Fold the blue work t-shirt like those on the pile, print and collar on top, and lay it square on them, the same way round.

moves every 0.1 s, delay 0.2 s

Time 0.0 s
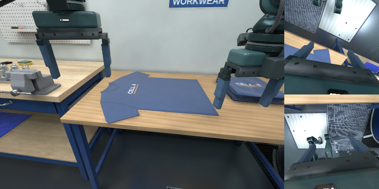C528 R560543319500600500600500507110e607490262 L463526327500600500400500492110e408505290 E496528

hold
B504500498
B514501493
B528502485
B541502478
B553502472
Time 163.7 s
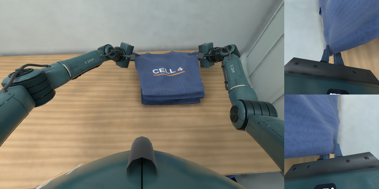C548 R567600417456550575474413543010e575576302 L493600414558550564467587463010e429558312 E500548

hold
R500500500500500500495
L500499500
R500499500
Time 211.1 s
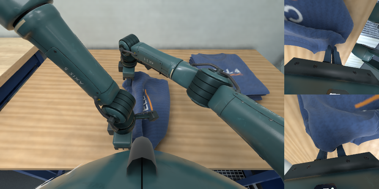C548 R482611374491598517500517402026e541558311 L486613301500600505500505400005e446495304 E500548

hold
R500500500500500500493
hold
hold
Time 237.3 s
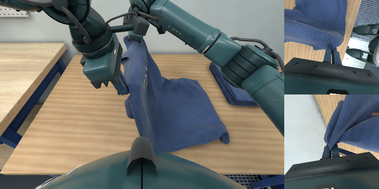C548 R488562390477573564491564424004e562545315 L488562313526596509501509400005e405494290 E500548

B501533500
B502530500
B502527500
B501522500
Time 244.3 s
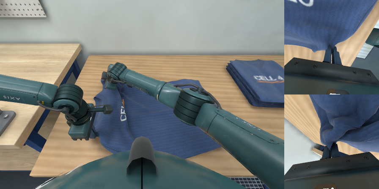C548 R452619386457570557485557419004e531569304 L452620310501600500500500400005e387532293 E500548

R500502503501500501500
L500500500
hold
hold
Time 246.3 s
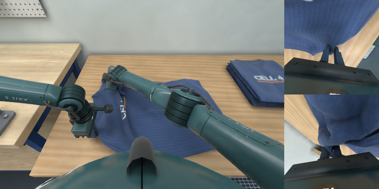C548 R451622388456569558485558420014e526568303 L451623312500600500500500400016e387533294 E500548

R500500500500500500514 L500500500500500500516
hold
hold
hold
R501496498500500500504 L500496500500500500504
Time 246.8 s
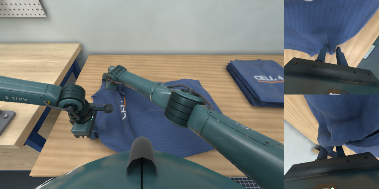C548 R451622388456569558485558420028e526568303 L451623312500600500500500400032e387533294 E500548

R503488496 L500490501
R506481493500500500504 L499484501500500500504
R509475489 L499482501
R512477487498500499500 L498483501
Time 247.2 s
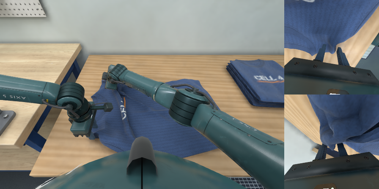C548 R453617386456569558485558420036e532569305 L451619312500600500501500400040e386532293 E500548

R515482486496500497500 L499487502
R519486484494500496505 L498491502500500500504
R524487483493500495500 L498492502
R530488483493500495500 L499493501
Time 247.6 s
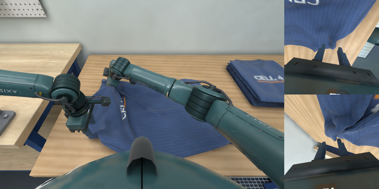C548 R459609380458573555487555417041e544569308 L451614313500600500501500400044e385529291 E500548

R533488482493500495500 L499493502
R537490480492500495505 L498494502500500500504
R540490479492500495500e535500499 L497494502
R543491479493500495500 L497495501
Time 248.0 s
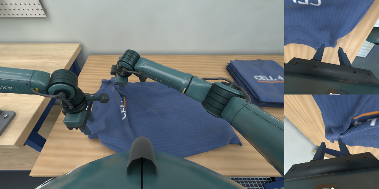C548 R472604372464580547490547412046e558567309 L450611314500600500500500400048e384528290 E500548

R544492479493499495500 L498495502
R545493479493499495505 L499495502499500501504
R546493480492500495500 L499496502
R546494480492500495500 L499496502500500500500
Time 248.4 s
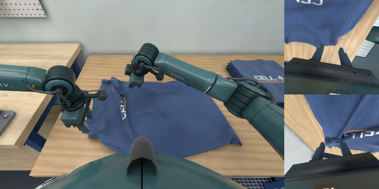C548 R490601363469587540494540408051e573567308 L449608314500600500501500400052e384527289 E500548

R545496480493500495500 L498497501
R543497481493500495505 L498497501500500500504
R542498483493500495500 L499497501
R540499484493500495500 L499497501
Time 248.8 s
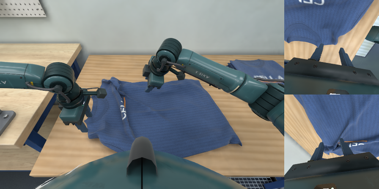C548 R507599356475591532496532405055e584565305 L448607315500600500501500400055e383527289 E500548

R538501485494500496500
R537501485495500497503 L499498500
R536501486495500497500 L500498501
R536501486495500496500 L500498501
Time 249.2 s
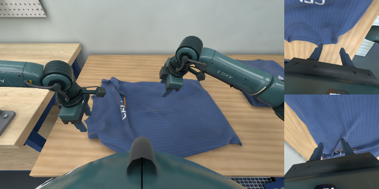C548 R525599348481595524497523403059e599562298 L448606315500600500500500400056e383526288 E500548

R536501486496499496500 L499498501
R536501486496500497503
R536501487496500497500 L499498500
R536502487495500497500
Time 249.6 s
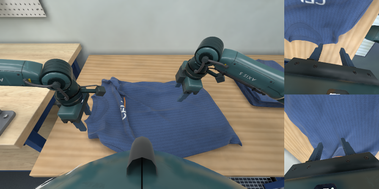C548 R540599342486597518499518402062e609560290 L448605315500600500501500400056e383526288 E500548

R535502488495500496500 L500499501
R535503488496500496503 L500499501
R535503488496500497500 L500498501
R536504488496500497500
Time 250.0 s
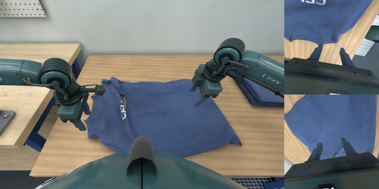C548 R555600337491599512499512401065e617557283 L448605316500600500501500400056e383526288 E500548

R536504488496500497500 L499499500
R535504489496500496503 L499499500
R535505490495500496500
R535506490495500497500
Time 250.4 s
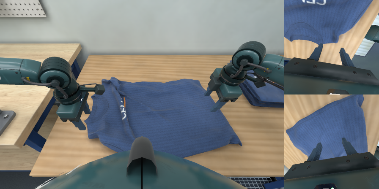C548 R568602333494600507500507400068e622555276 L447604316500600500501500400056e382526287 E500548

R535507490496500497500
R527505492497500497500
R514503496
R503501500500500500505
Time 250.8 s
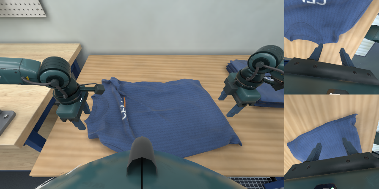C548 R583604328499600500500500400068e627551267 L447604316500600500501500400056e382526287 E500548

R500500501500500500500
hold
R500500500500500500497
hold
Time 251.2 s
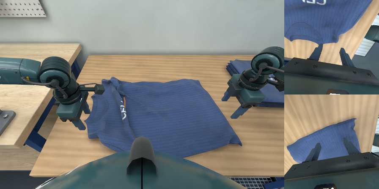C548 R584604328500600500500500400073e627551266 L447604316500600500501500400056e382526287 E500548

hold
hold
R499508497500498500500 L501508501499500500496
R498516494500495500500 L502516501498500500491
R498520493500494500500 L502520501498500500500e507505509
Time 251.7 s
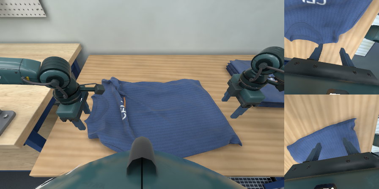C548 R584605328499600500500500400070e627552266 L447604316500600500501500400056e383526288 E500548

R498518495500494500500 L502518501498501500495
R499517495500494500500 L501517501498500500500
R499517496500494500500 L501516500498500500500
R500515498 L501515501
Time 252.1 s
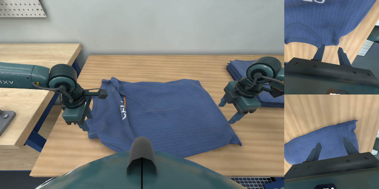C548 R583613326499600500509500400070e627553265 L448612316500600496500496400042e385529291 E500548

R500514498 L501514500
R500513499 L500513500
R500513499 L500512500
R500511500 L500511500
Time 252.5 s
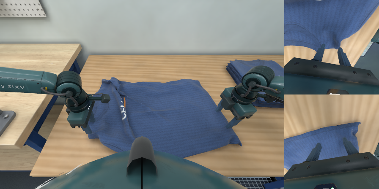C548 R583619324499600500513500401070e627555264 L449619316500600495500495400042e386532293 E500548

R500509500 L500510500
R500506500 L500506500
hold
hold
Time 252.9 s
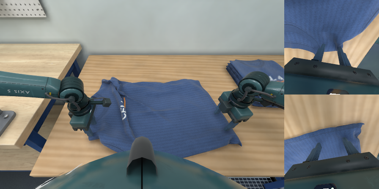C548 R583623324499600500513500401070e627556264 L448623316500600495500495400042e387533294 E500548

hold
hold
hold
L499500500
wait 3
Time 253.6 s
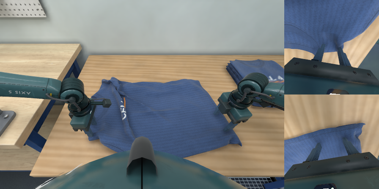C548 R583624324499600500513500401070e627556264 L448623316500600495500495400042e387534294 E500548

hold
R500505500 L500505500
R500509500 L499510500
R500511500 L499512500
R500509500 L500509501
R500506500 L500507500
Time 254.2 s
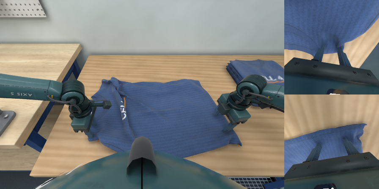C548 R583626324499600500513500401070e626557264 L448626316500600495500495400042e387535294 E500548

R500504501 L500504500
L500504500
L500504500499500500500
R500503500500500500494 L500503500499500500497
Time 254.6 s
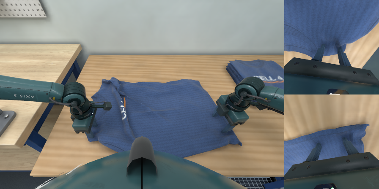C548 R583628325499600500513500401070e626558265 L448627317500600496500496400042e388536295 E500548

hold
hold
R500503500
R500503500500500500494 L500504499499500500496
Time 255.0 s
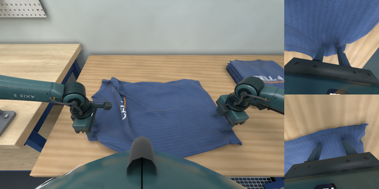C548 R583628325499600500513500401064e626558265 L448627317500600496500496400039e388536295 E500548

hold
R500503500500500500493 L499503498499500500496
L499503497
R500503500500500500494 L499503496499500500497
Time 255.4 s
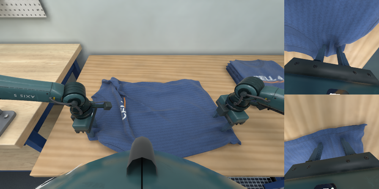C548 R583628325499600500513500401055e626558265 L448627317500600496500496400032e388536295 E500548

L500503496
R500503500500500500494 L500503496499500500496
L500503496
R501503500499500500494 L499503496499500500496
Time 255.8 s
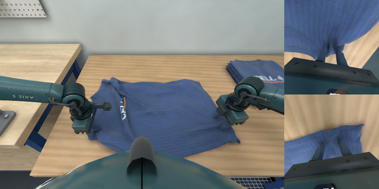C548 R583628325499600500513500401041e626558265 L448627316500600496500496400025e387536294 E500548

L499503495
R500503500500500500493 L499503495499500500496
L500503495
R501503499500500499494 L500503496499500500496
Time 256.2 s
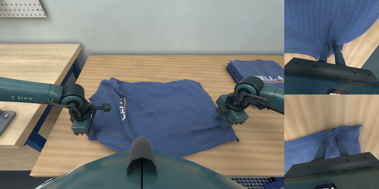C548 R583628325499600500513500401031e626558265 L448627315500600495500495400018e387536294 E500548

L500503495
R500503499500500500494 L500503496499500500497
L500503495
R501503499499500500494 L499503496500500501497
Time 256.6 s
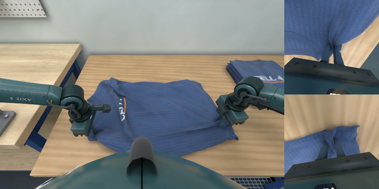C548 R583628325500600500513501401018e626558265 L448627313501600495500495400011e387536293 E500548

L499503496
R500503500500500500495 L499503497499500500497e501499500
Le501498501
L500503497
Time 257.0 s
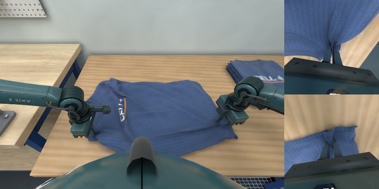C548 R583627325499600500513500401007e626558265 L448627312500600495500495400004e386536293 E500548

hold
hold
L499503499500500501509
L499503499500500501490
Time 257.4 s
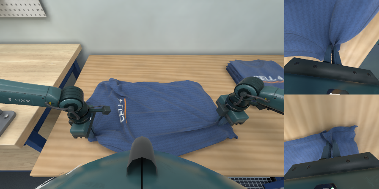C548 R583628325500600501513501401007e626558265 L448627312501600495500495400004e386536293 E500548

hold
L500503498
hold
hold
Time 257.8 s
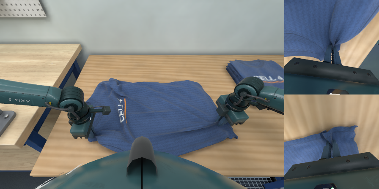C548 R583628325499600501513501401007e626558265 L448627312500600495500495400004e387536293 E500548

L499503499499500500500
hold
hold
hold
hold
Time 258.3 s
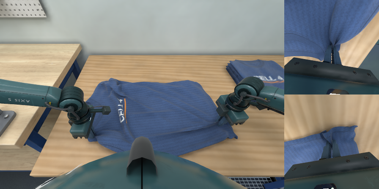C548 R583628325499600501513501401007e626558265 L448627312500600495500495400004e386536293 E500548

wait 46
R501501500 L500501499
R501494500e500492500 L500494499e500492500
R500485500e500483500 L500485499e500483500
R500476500500500500495e500477500 L500477499e500477500
R500474499e500476500 L500475499e499476499
R500477500e500477500 L500476500e500477500
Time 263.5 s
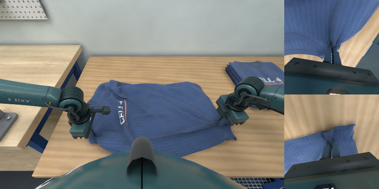C548 R583628325500600500513500401006e626559265 L448627311500600495500495400004e386537293 E500548

R500483500e499480501 L500482500e501480501
R500492500e499489501 L500492500e501489501
hold
hold
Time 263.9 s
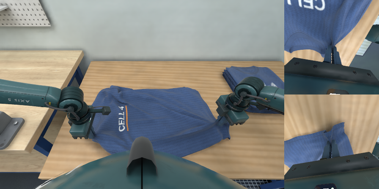C548 R583628325499600500513500401004e626558265 L448628311500600495500495400004e387536293 E500548

hold
hold
hold
R501488503502501500500 L499488508503500500500
R502477507505502500500 L498476516506500500500
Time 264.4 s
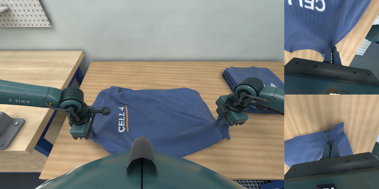C548 R583628325499600500513500401004e626558265 L448628311500600495500495400004e387536293 E500548

R503470510506503500500 L497470520507500500500
R503471511506503500500 L496471520507500500500
R503471512505503500500 L497471522507500500500
R502472513505503501500 L497472522507500500500
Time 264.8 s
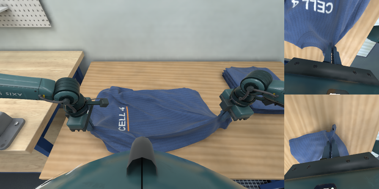C548 R584617328500600508510508401004e628554263 L447617319500600504500504400004e384531290 E500548

R501471514506503501500 L498472524508500500500e499486496
R502471515506502500500 L498471524508500501500
R502471516506502500500 L498471525508500501500
R502472517506503500500 L498471525507500500500
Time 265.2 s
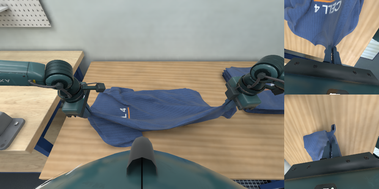C548 R585605334500599515506515401004e628551264 L446605328500599514500514401004e383525288 E500548

R502471519507502500500 L498471526508500500500
R501471521509501501500 L498470528509500500500
R501470524509501501500 L498470530509500500500
R502470527509501500500 L498470532509500500500
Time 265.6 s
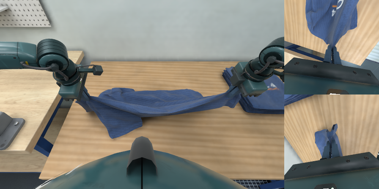C548 R585595340500597523503523403004e628550265 L445595337500597524500524403004e383522288 E500548

R502469529509501500500 L498470532510500500500e506488502
R501469531510501500500 L498469533510500500500
R501469532510501500500 L498469534510500500500
R501470532510501500500 L499470534509500500500
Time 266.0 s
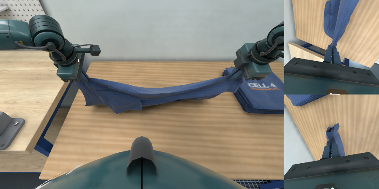C548 R586581353500593537502537407004e625549271 L444580352500593538500538407004e385517288 E500548

R501471532509501501500 L499471533509500500500
R501472531509501501500 L499472531509500500500
R501472529510501500500 L498473530510500500500
R500474527510501500500 L498474529509500500500
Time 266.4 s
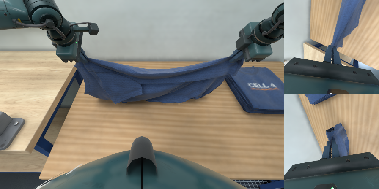C548 R586569366499587549500549413004e622547279 L444568366500587549500549413004e388515290 E500548

R500476526508500500500 L499475527508500500500
R500476525507500500500 L500476526507500500500e510491506
R500477523506500500500 L499478524506500500500
R500477522506500500500 L499477524506500500500
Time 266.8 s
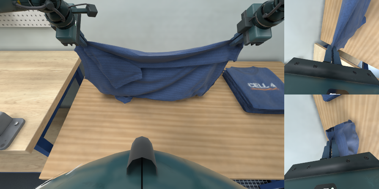C548 R587560376500582557500557418004e619546283 L444559376500582557500557418004e390513291 E500548

R500478522506500500500 L499478523506500500500
R500479522506500500500 L500478523506500500500
R500479522506500500500 L499479522506500500500
R500479522506500500500 L499479522506500500500
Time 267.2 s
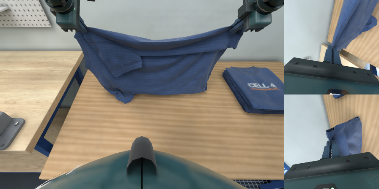C548 R587549387499576564500564424004e613543290 L443549387500577564500564423004e395510294 E500548

R500481521506500500500 L499481521506500500500
R501481520506501500500 L500481521507500500500
R501482519506501500500 L499482520507499501500
R500482519506500500500 L499482519506500500500
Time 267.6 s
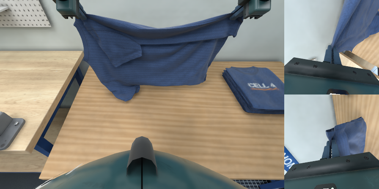C548 R587541396500571570499570429004e609539295 L443541396500571570500570429004e399509297 E500548

R500483519506500499500 L499482518506500500500
R500484517506500500500 L500484517506500500500
R500490511504500500500 L500490511
hold
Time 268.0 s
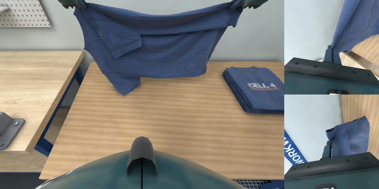C548 R587534403500566575500575434004e604536299 L443534404500565576500576435004e403508299 E500548

hold
hold
hold
hold
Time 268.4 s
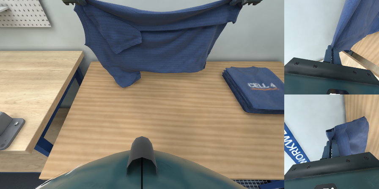C548 R587533404500564576500576436004e604536300 L443533405500564577500577436004e403508300 E500548

hold
hold
hold
hold
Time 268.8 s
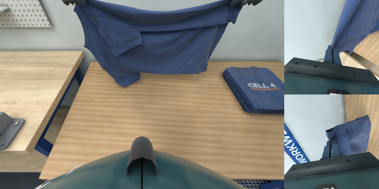C548 R587533404500565576500576435004e604536300 L443533405500564577500577436004e403508300 E500548

hold
hold
hold
hold
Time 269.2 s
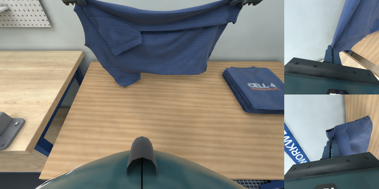C548 R587533404500565576500576435004e604536300 L443533405500564577500577436004e403508300 E500548

hold
hold
hold
hold
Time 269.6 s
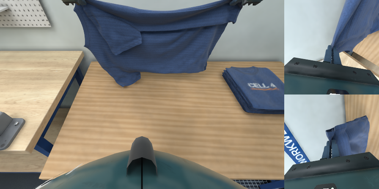C548 R587533404500565576500576435004e604536300 L443533405500564577500577436004e403508300 E500548

hold
hold
hold
hold
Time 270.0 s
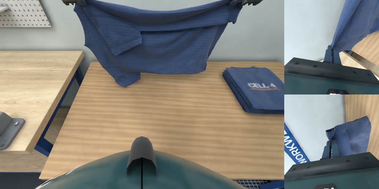C548 R587533404500565576500576435004e604536300 L443533405500564577500577436004e403508300 E500548

hold
hold
hold
hold
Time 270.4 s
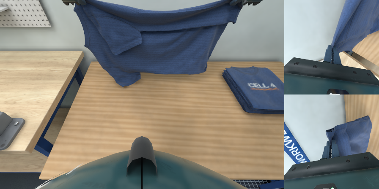C548 R587533404500565576500576435004e604536300 L443533405500564577500577436004e403508300 E500548

hold
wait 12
R501509499 L499509499
R503518499 L498518499499500500500
R504524499499500500500 L498524499
